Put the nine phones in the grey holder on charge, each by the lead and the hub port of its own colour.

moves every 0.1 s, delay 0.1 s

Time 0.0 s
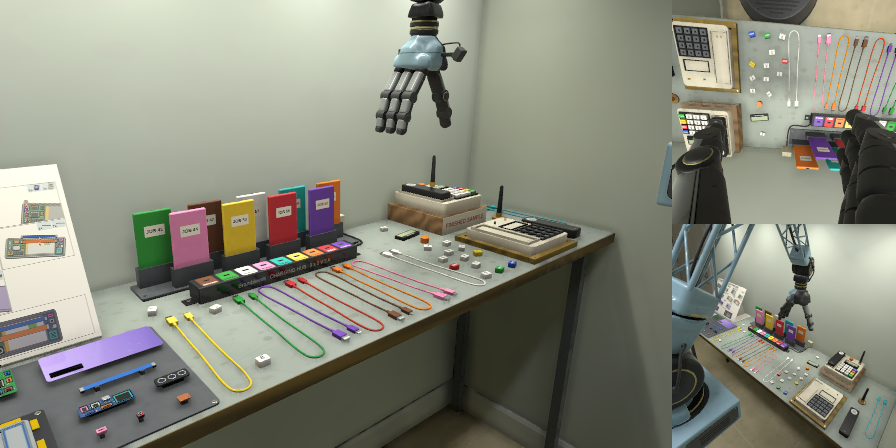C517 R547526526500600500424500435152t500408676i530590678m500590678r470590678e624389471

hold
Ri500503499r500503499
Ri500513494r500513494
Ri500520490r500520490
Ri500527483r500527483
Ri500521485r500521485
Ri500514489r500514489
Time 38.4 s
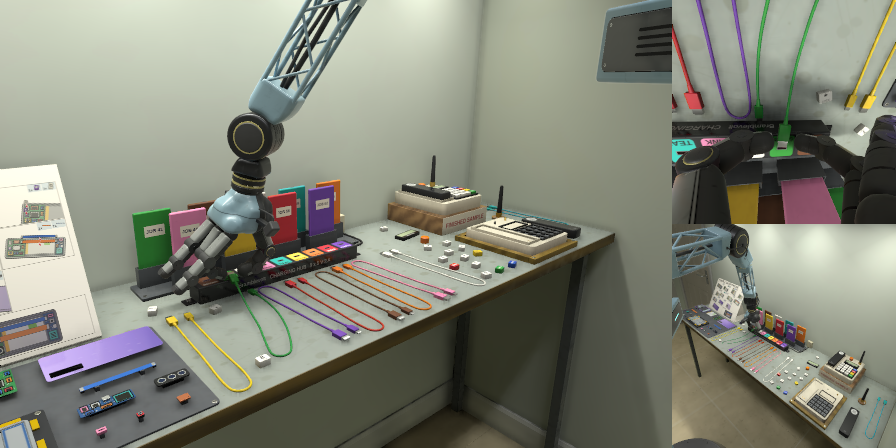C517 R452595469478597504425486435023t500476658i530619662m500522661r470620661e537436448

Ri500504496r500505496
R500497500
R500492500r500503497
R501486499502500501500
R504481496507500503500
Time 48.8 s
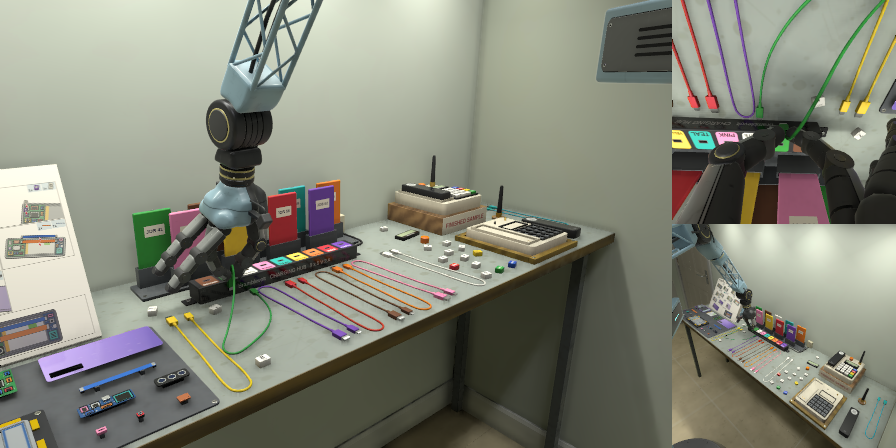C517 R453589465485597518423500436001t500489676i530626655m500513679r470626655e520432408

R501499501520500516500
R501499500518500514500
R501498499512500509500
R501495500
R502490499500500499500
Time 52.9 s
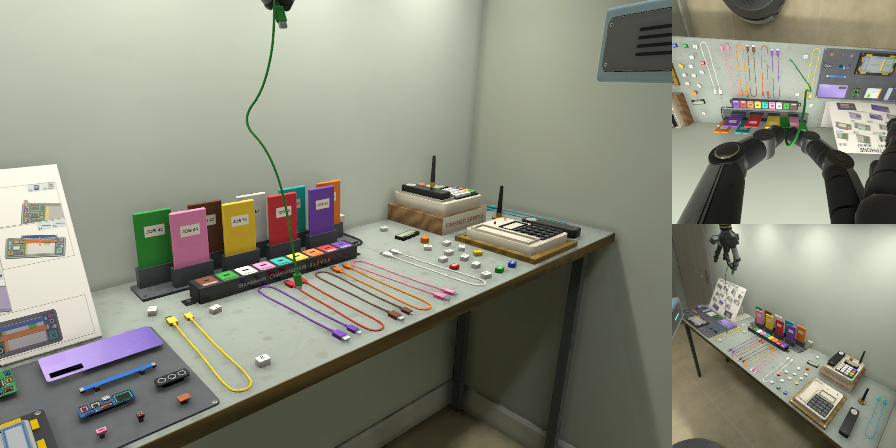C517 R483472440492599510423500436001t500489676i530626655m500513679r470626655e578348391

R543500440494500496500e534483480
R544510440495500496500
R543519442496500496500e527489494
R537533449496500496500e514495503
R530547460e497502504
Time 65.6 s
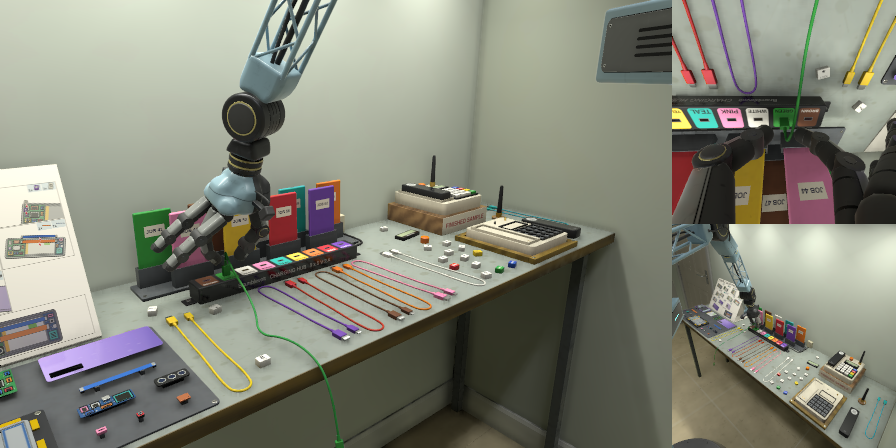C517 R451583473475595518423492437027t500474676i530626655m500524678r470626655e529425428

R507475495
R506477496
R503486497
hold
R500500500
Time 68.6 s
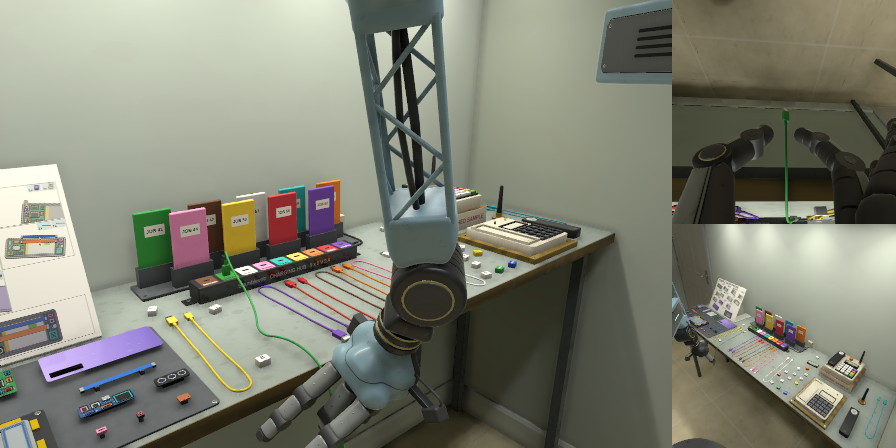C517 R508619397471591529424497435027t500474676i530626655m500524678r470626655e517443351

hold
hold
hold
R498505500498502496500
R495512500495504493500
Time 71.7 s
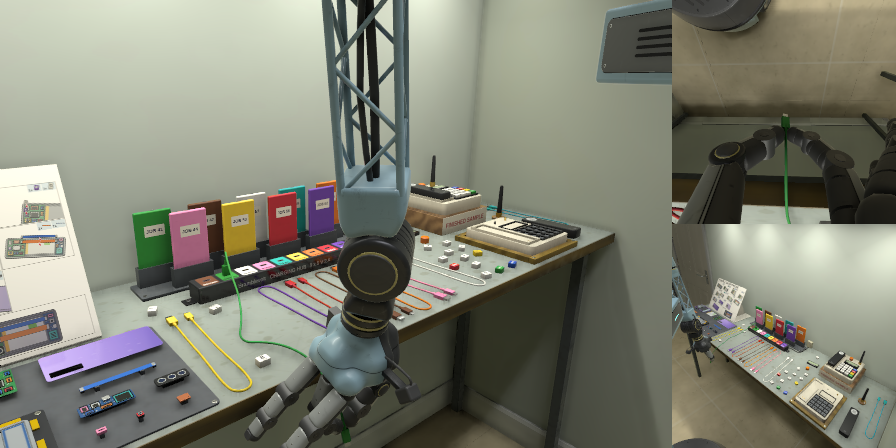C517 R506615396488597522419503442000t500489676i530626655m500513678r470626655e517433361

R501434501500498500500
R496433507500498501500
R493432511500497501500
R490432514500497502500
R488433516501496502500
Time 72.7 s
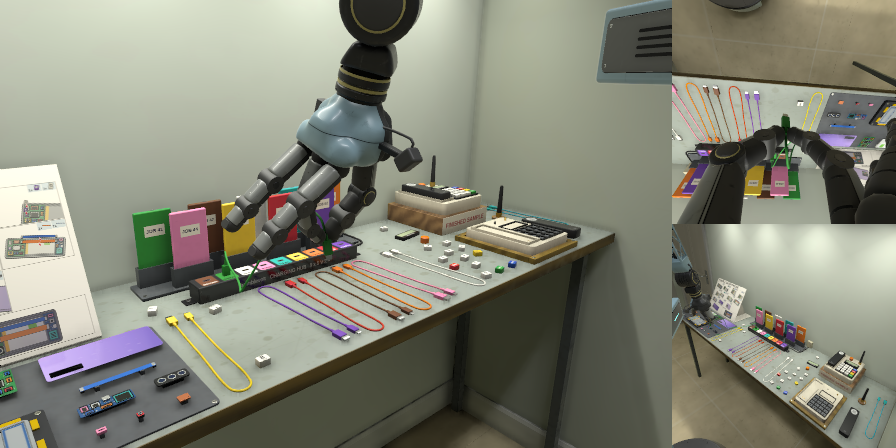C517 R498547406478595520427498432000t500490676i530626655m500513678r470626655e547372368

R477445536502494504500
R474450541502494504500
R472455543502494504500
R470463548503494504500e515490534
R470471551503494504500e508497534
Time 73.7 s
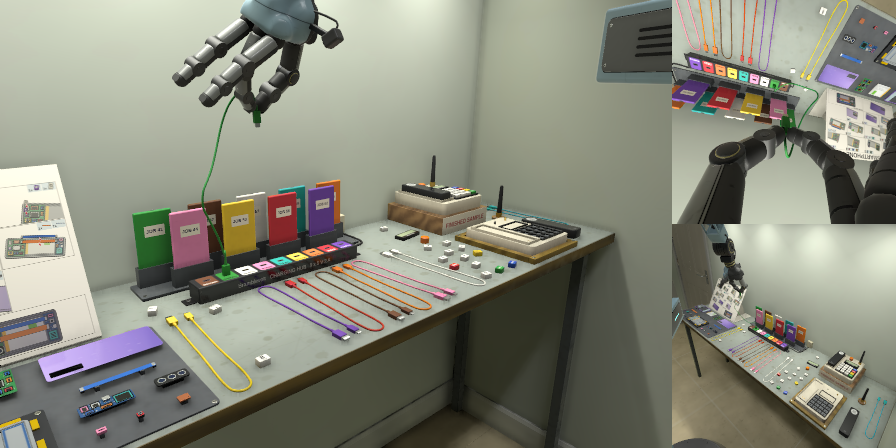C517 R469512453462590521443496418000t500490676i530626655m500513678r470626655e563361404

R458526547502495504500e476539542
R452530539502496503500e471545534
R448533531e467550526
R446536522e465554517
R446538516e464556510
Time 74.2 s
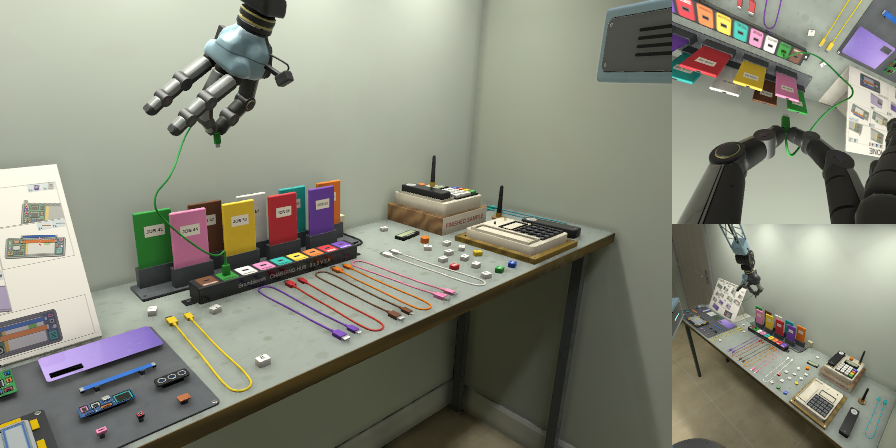C517 R449523474457588521449496414000t500490676i530626655m500513678r470626655e550382424

R448539510e465558505
R452539504e468557501
R459538498e474552497
R469532495e479543495
R479523494e486530494
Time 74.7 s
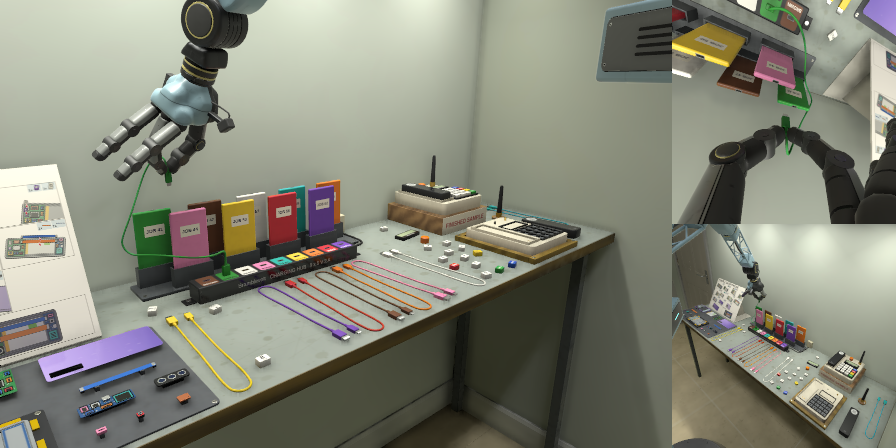C517 R421544481457588522449496414000t500490676i530626655m500513678r470626655e533411427

R490511496e493514495
hold
hold
R501500498500500501500
hold
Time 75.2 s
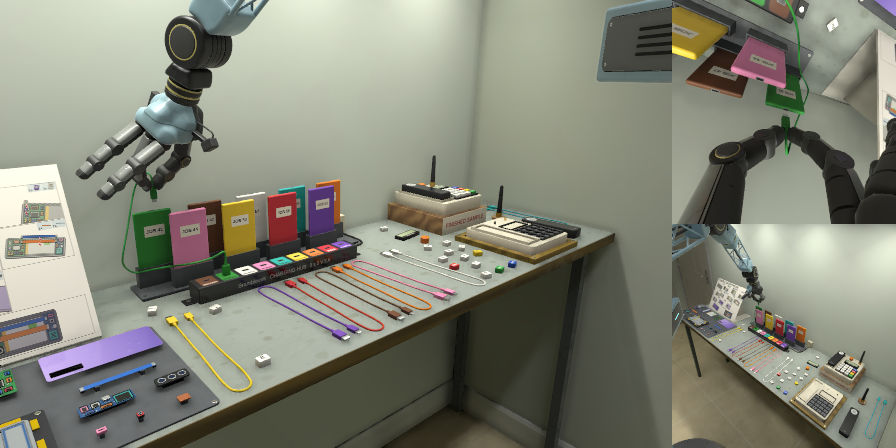C517 R415550480457587522449496414000t500490676i530626655m500513678r470626655e529419426

hold
hold
Rt500500498m500491496r500492507
Rt500499498
Rt500499497r500492507
Rt500502497m500491496r500492506
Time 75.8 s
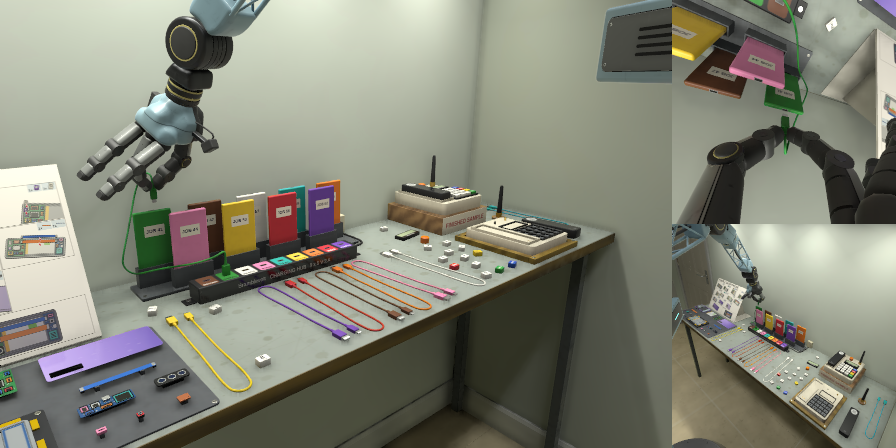C517 R415550480456587522449496414001t500488675i530626655m500512678r470622659e529419426

Rt500505498r500492506
Rt500508499m500492497r500492506
Rt500507500r500491506
Rt500507500m500493497r500491505
Rt500507500m500492497r500491505
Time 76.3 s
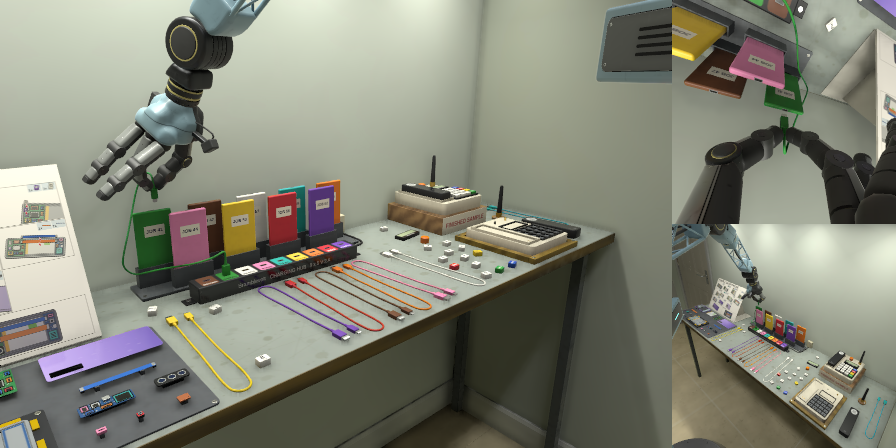C517 R415550480456587522449496414000t500488675i530626655m500511678r470609669e529419426

Rr500491505
Rt500507499r500491505
hold
R500500500
R499502500501501501500
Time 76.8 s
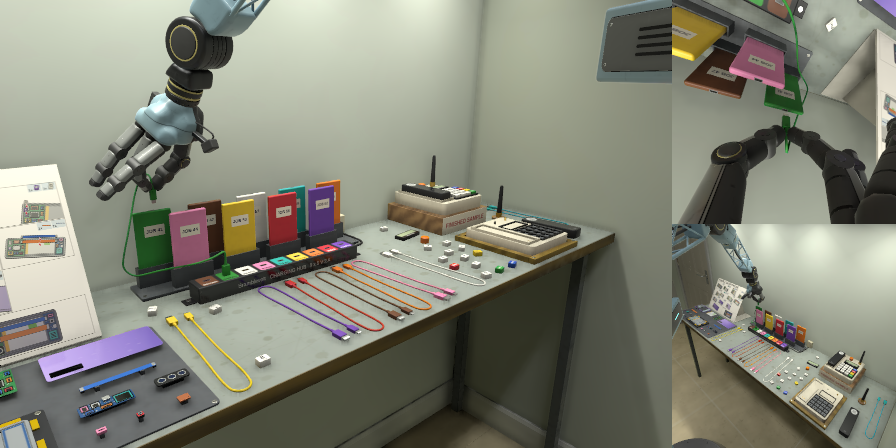C517 R415550480456587522449496414000t500490677i530626655m500514679r470596677e529419426

R499505500503502502500
R498506499504503503500
R498505500504503503500
hold
hold
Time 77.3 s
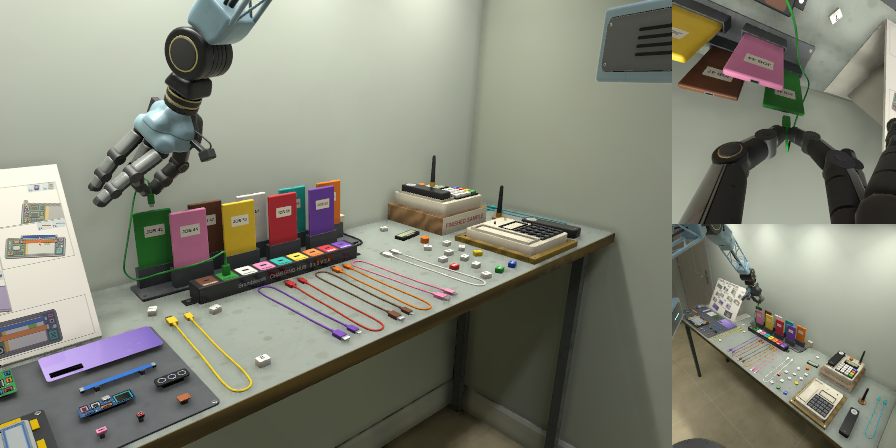C517 R414553480454584527446498416000t500491677i530626655m500514679r470594677e527420421

hold
hold
R500500500
hold
hold
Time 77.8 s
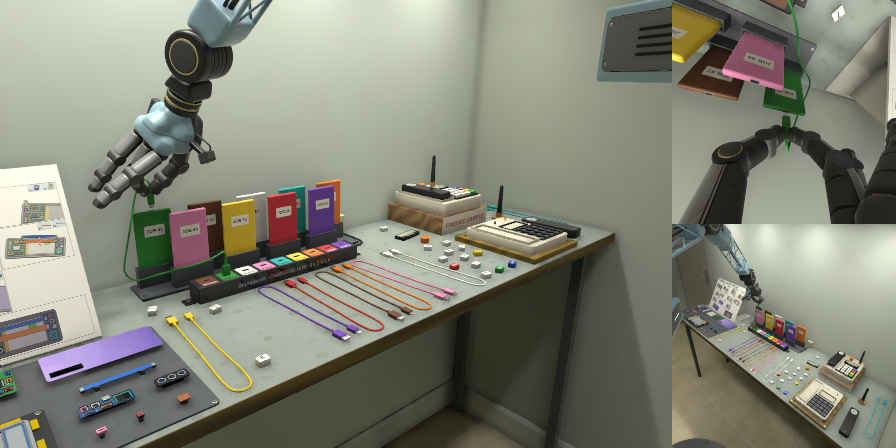C517 R414553480454584528446498416000t500491677i530626655m500514679r470594677e526421420

hold
R500501500499501499500
R500503501499502499500
R499503502500502499500
R499502502
R500502500
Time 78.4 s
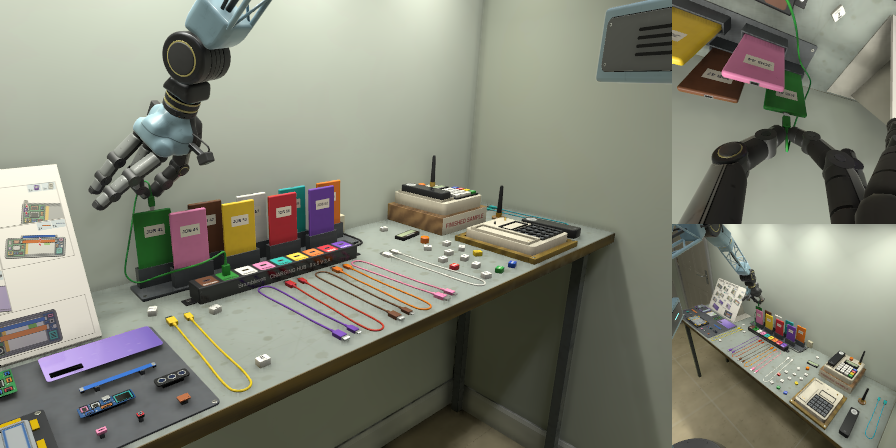C517 R414554481455585528444498417000t500491677i530626655m500514679r470594677e526422419

R501503500
R501504500
R501505500
hold
hold
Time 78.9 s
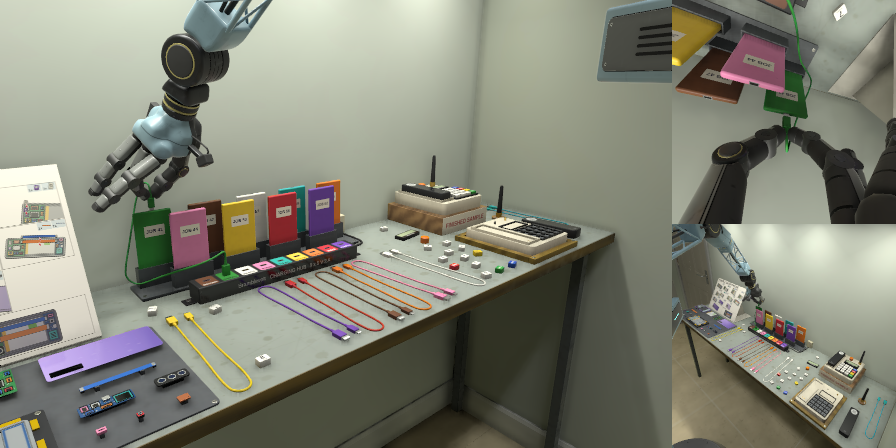C517 R414555481455585529444499417000t500491677i530626655m500514679r470594677e525423419

hold
R501505499
hold
R500507499500500499500t500499498m500494498r500490504
R500508500t500496498m500491497
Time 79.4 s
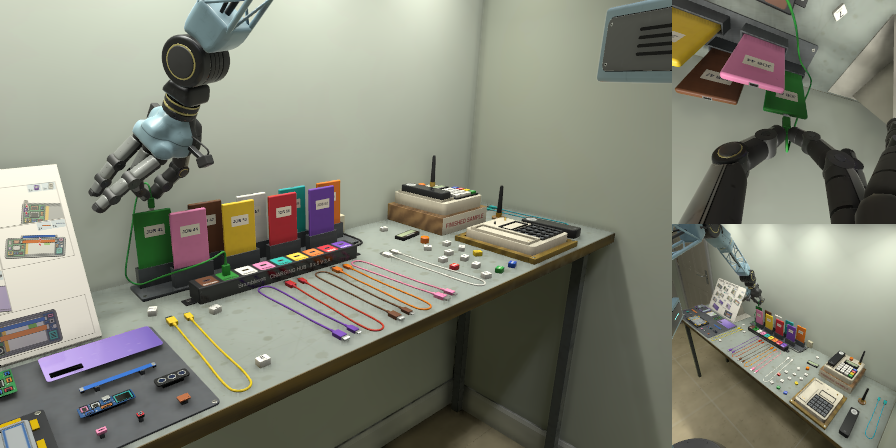C517 R414555480455585529444499417000t500491677i530626655m500514679r470594677e525423419

Rr500490504
R501506501t500497497m500491496r500490503
Rt500501497m500491496r500490503
Rt500505498r500490503
Rt500508499m500493498r500490502
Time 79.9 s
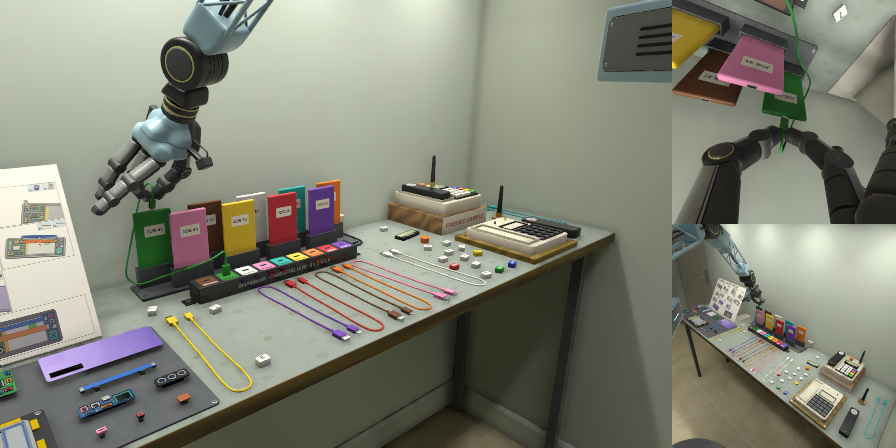C517 R413556480455585529444499417001t500485674i530626655m500509676r470579683e525424419

R502505501
hold
Rt500504501m500497500r500490502
R500505501500500498500t500506500m500495499r500490502
R498506501499499494500t500506501m500494499r500490501
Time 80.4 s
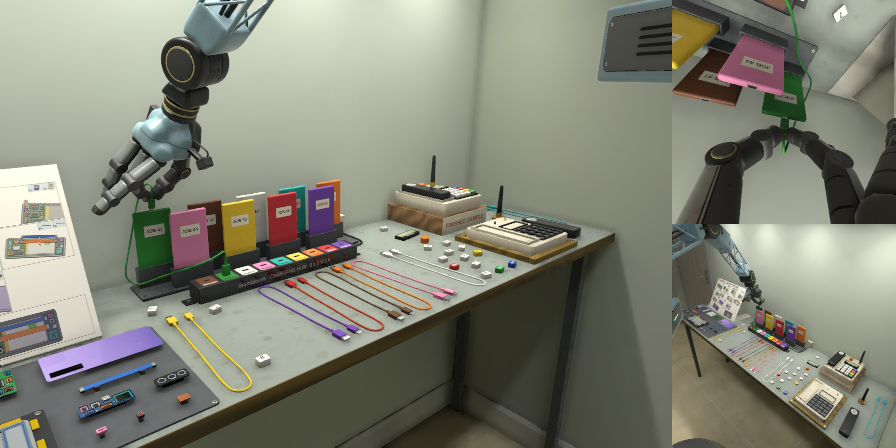C517 R414556480455585529444499417000t500487675i530626655m500511677r470567685e525424419

R496507501498499489500t500507500m500492498
R498509501499499491500t500507498m500491496r500496500
R500510500t500507497m500491497r500496500
R502510500
R502511500
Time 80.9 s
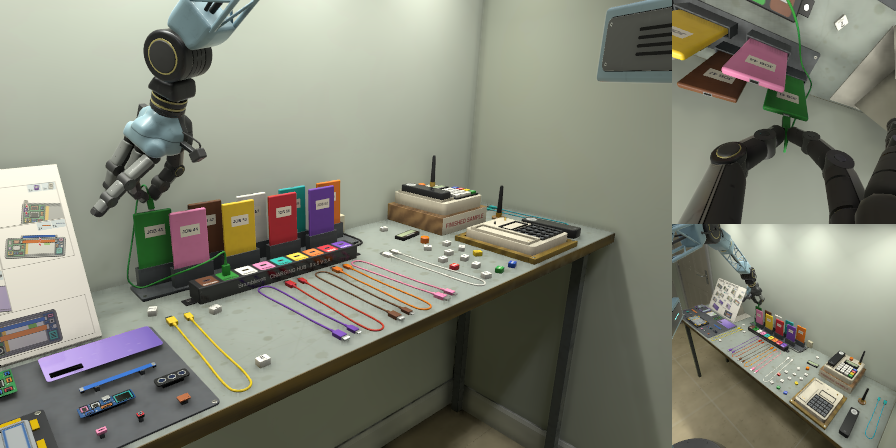C517 R412556481464589528445504416000t500490676i530626655m500513678r470557686e524429419

hold
hold
Rt500499499m500493498r500497500
Rm500491497
hold
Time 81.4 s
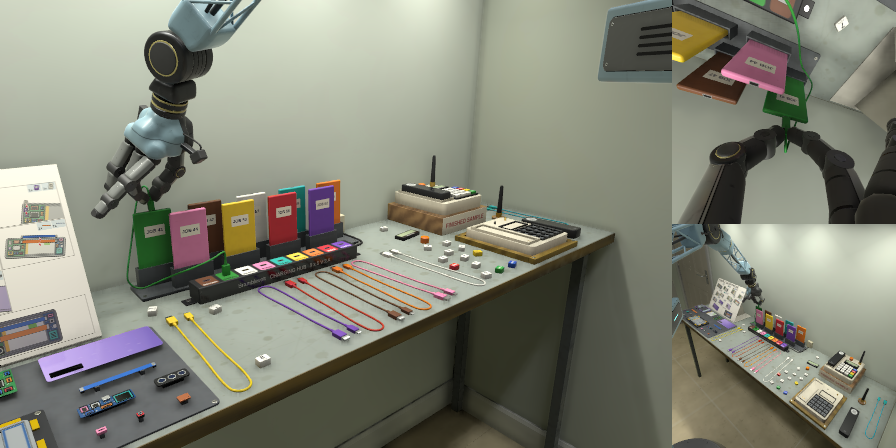C517 R413556481464589528445504416000t500489676i530626655m500513678r470554686e524429419

Rm500491496r500498499
R501507501t500501499
R501502501r500498499
R501498500
R501498500
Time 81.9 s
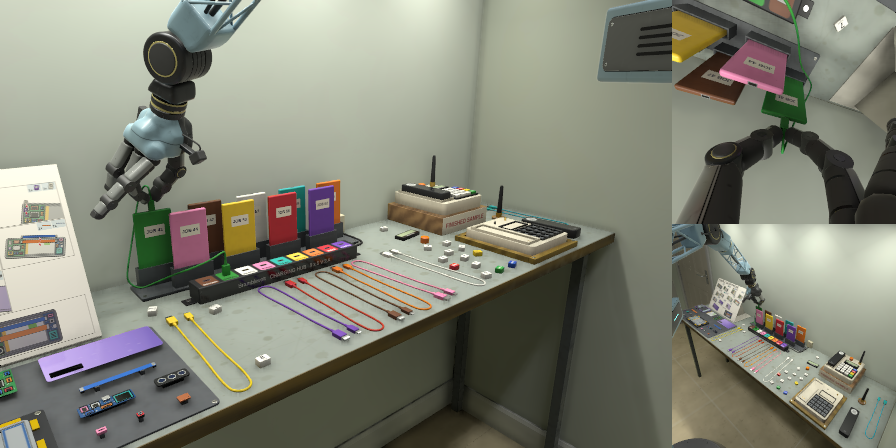C517 R412557480464589527445504416001t500486675i530626655m500510677r470550685e523429419

Rt500502499m500497500r500496499
Rt500501499m500496500
Rm500495499r500496499
Rt500501499m500493498r500496499
Rt500493499m500504499r500504499
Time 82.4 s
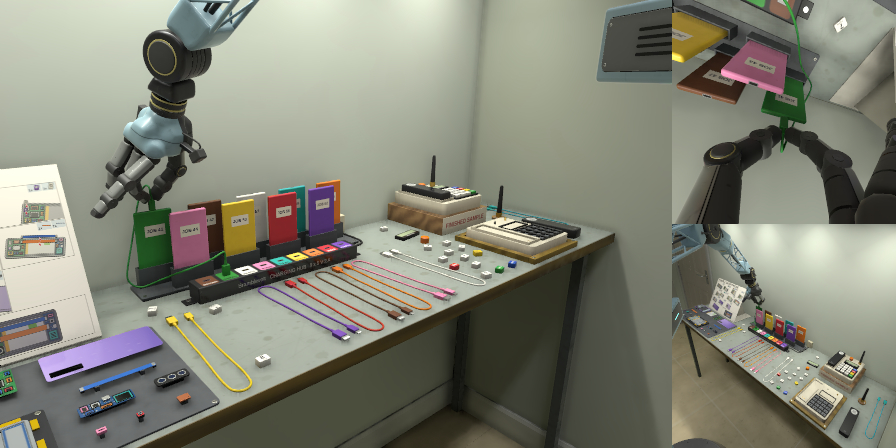C517 R413556480464589527445504416001t500485675i530626655m500510678r470546684e524429419

Rt500495498r500510500
Rt500495498
Rt500491500m500504499r500510500
R500499500t500491501m500504499r500510499
Rt500493502m500505500r500510499
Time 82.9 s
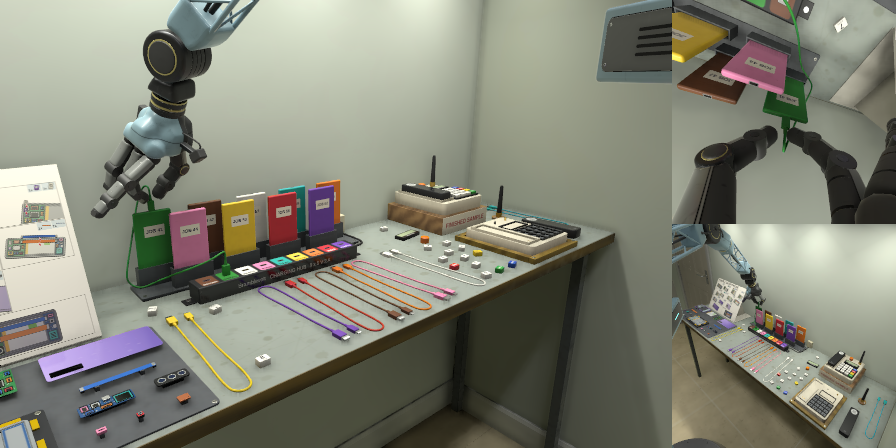C517 R413556480464589527445504416011t500479674i530626655m500514677r470553684e524429419

Rt500495501m500507501r500510499
Rt500497501m500507501r500510499
Rm500507502r500510498
Rm500507501r500510498
Rm500506501r500510498
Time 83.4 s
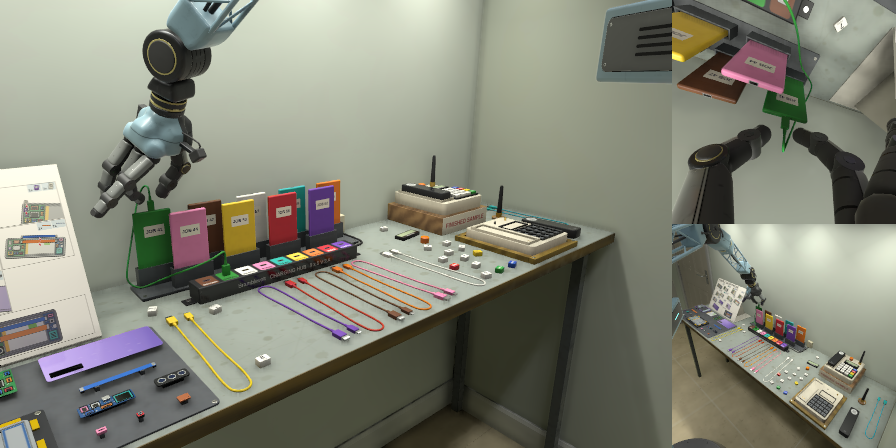C517 R412556480464589527445504416029t500470675i530626655m500523677r470570682e524429419

Rr500510497
Rt500499500r500510497
R501499500r500510497
R503494498r500509497
R505488496r500509496
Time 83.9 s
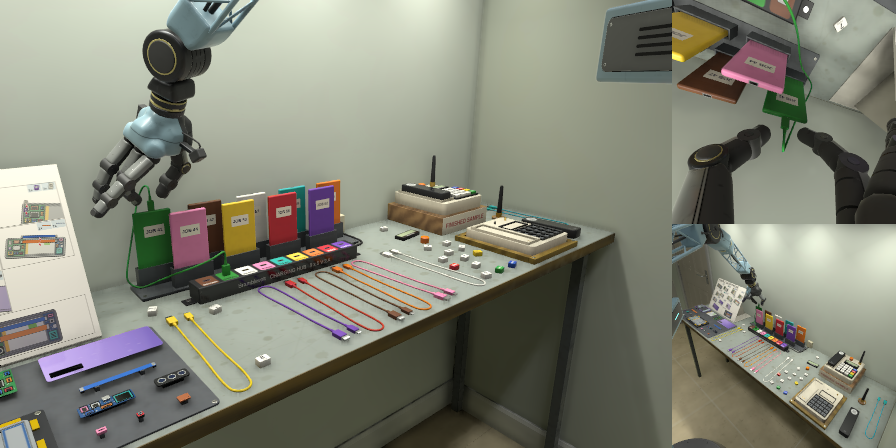C517 R412556480464589527445504416035t500470676i530626655m500528678r470584679e524429419

R508481494r500509496
R510477493r500509496
R509476493r500509496
R508480494r500509495
R505489496r500509495
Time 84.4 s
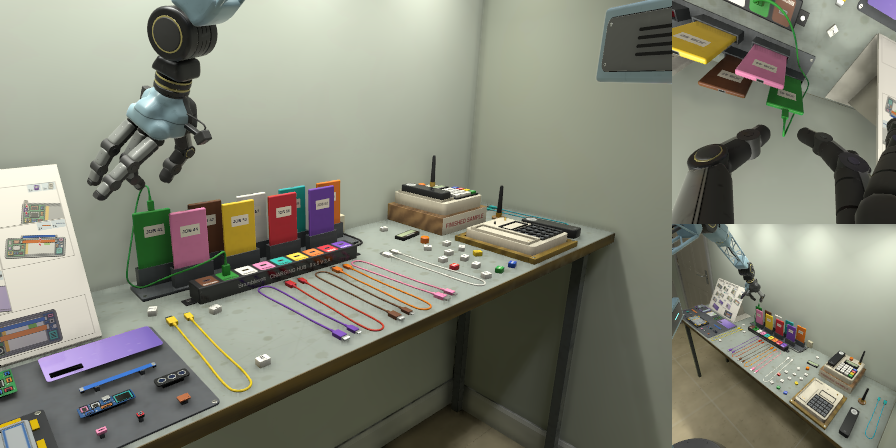C517 R416547478464589527445504416036t500469676i530626655m500529678r470599673e526417416

Rr500509495
Rr500509495
Rr500507495
R503498498499500499500t500484497i500498502m500516497r500515490
R514494493498500498500t500488492m500512492
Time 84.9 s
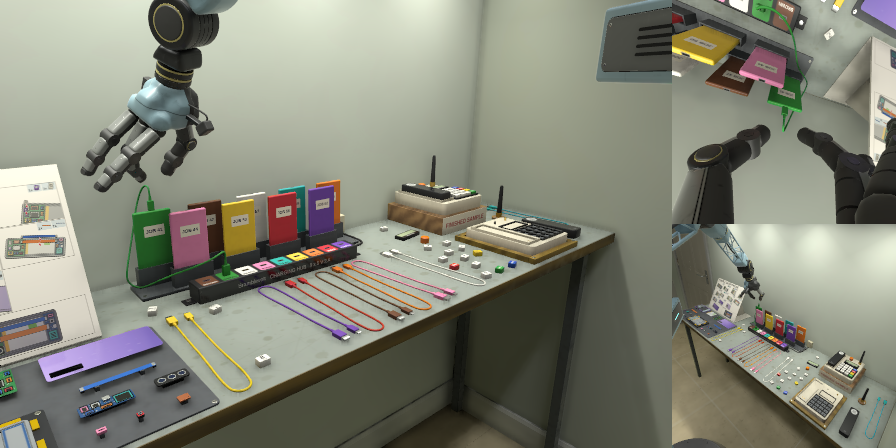C517 R417544477464589527445504416036t500469676i530626655m500529678r470611666e527414416

R527489486496500496500t500494487m500506487
R540484479494500494500t500503485m500496485
R549484475492500491500t500507489m500492490e520461500
R554489473490501489500t500506494m500491495e521464502
R556496470488502488500m500490499e520471506
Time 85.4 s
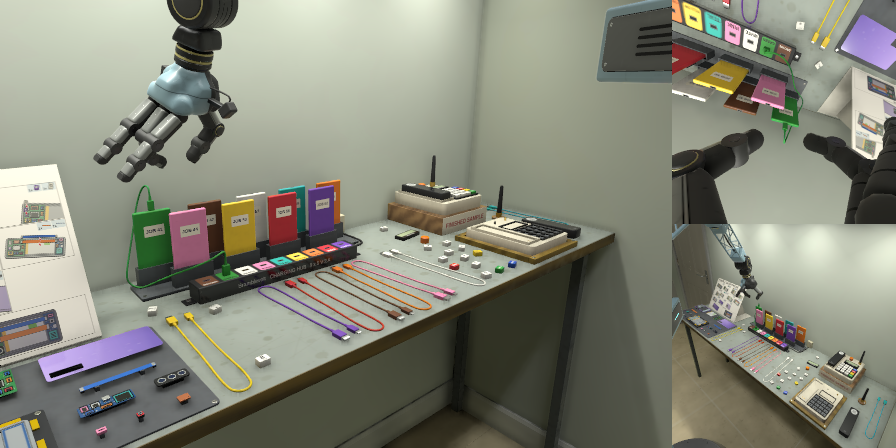C517 R430539470470593522446502416049t500463662i530625657m500535663r470625657e534400416

R556507471488503488500t500503500m500490500e516480508
R555518472488504489500t500503501m500495500e511489509
R552527473490505490500t500505502m500495500
R549534474491506492500t500506501
R547539475493507494500
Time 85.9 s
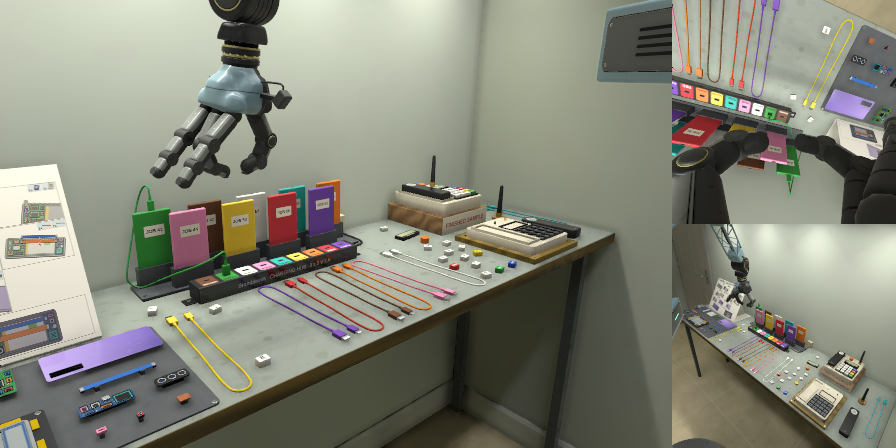C517 R461544454490599503441497419028t500470658i530625657m500522660r470625657e541390418

R546541477494507495500t500504500
R545543476496507496500t500504500
R544544476498507498500t500504500
R543545477500506499500t500501498i500499501m500496498r500498501
R542545478501505500500t500501499i500501500m500499500r500499500
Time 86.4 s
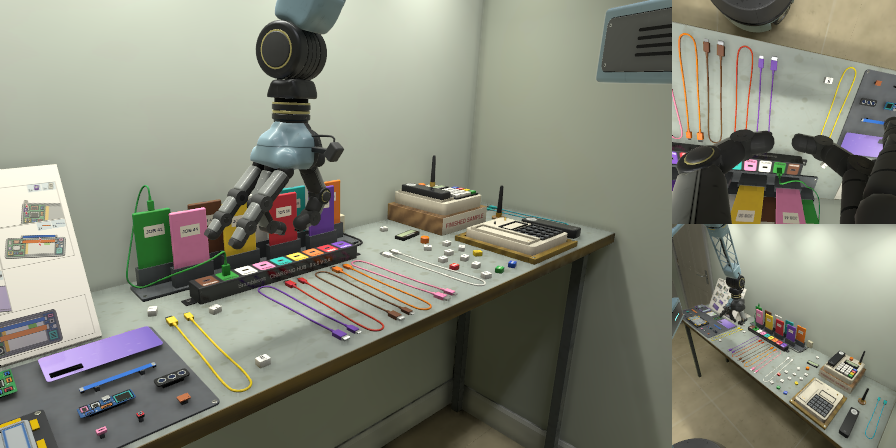C517 R485565441497600496431495428020t500477659i530625657m500520660r470625657e540394422

R538544480t500501500
R533543482r500502499
R522539489m500501500r500501500
R511532495t500501500
R503518499r500499501
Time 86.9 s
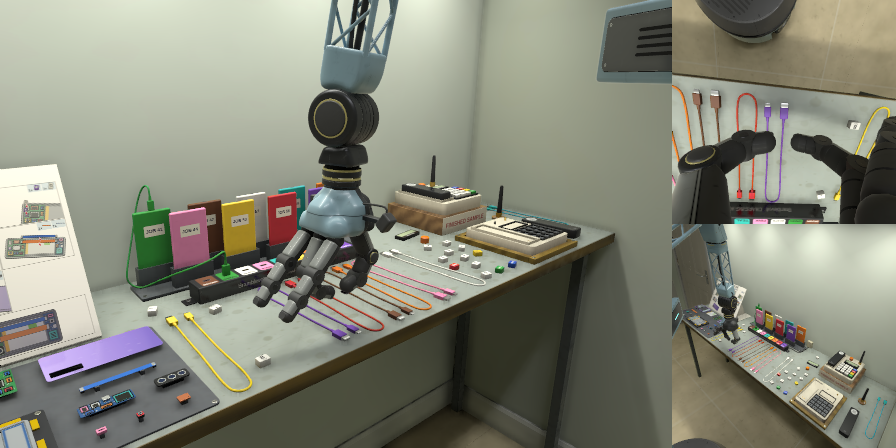C517 R502586432497600497428495431017t500478658i530624658m500518660r470626656e534407424

hold
hold
hold
hold
R500508498500501500500
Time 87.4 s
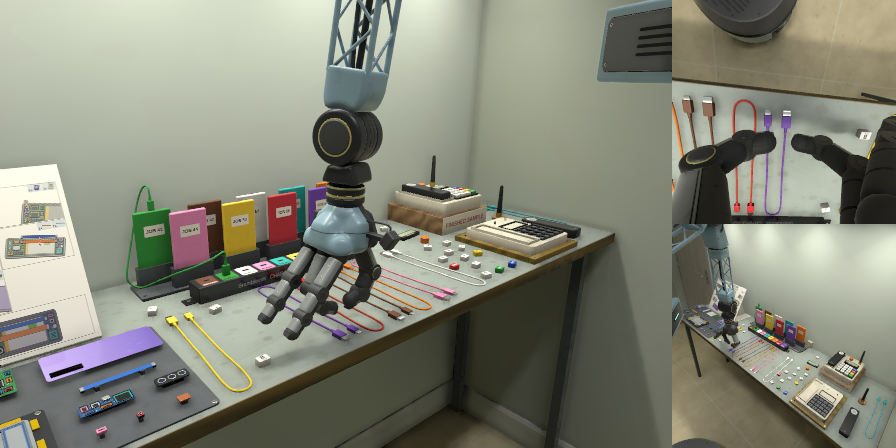C517 R504593431497600497428495431017t500478658i530624658m500519660r470625657e532411425

R500516496
R499520495
R498518497
R500514498
R501511499
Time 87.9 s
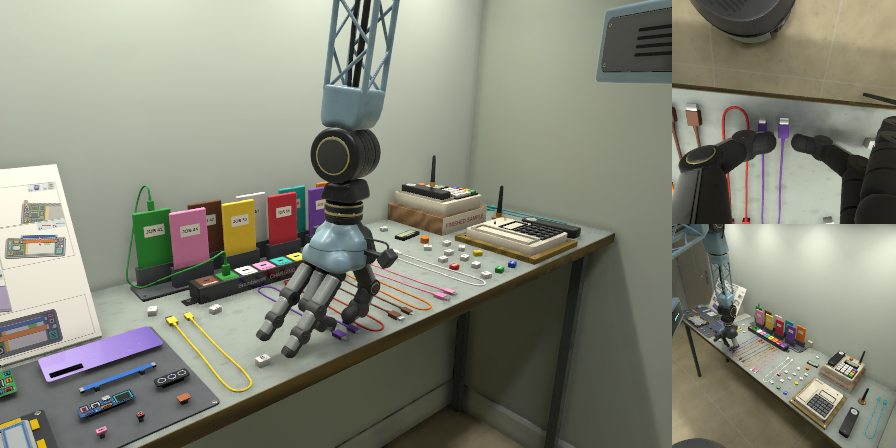C517 R503600430497600497427496432017t500478658i530624658m500519660r470625657e530417425

R500508500
R500507500500501500500
Rt500498502
Rt500497503
R501505500t500496504
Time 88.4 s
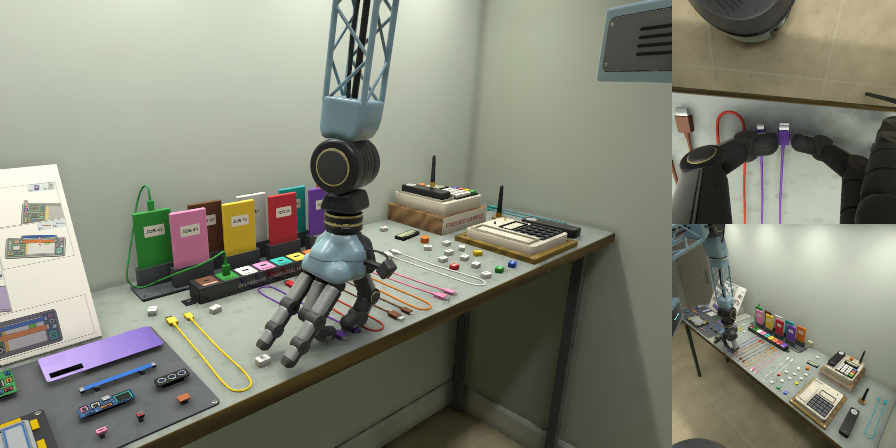C517 R503603430497600497427496432014t500481655i530623658m500519660r470625657e528420425

Rt500495505
hold
Rt500497504i500501499m500498500
R501505500t500502503m500495500
hold
